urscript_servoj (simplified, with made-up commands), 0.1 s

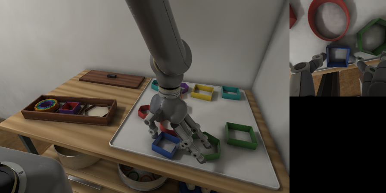R joints 26 26 -9 126 -3 33 63, 408 -246 43, -1 -3 -100, -34 -94 3, 69, tips 0 -47 176, 30 125 157, 0 45 178, -30 124 157. Torso joints 749. Base. Camera 15 -272 458, 82 21 -53, 24 -97 -2
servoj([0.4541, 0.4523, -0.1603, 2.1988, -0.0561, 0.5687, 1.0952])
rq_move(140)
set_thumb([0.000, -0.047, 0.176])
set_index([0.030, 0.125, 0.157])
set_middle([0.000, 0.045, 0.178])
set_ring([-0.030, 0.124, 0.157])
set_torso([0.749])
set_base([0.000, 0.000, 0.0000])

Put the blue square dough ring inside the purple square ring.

rq_move(166)
set_thumb([0.000, -0.043, 0.175])
set_index([0.030, 0.118, 0.162])
set_middle([0.000, 0.038, 0.177])
set_ring([-0.030, 0.117, 0.163])
set_base([0.000, 0.000, -0.0001])
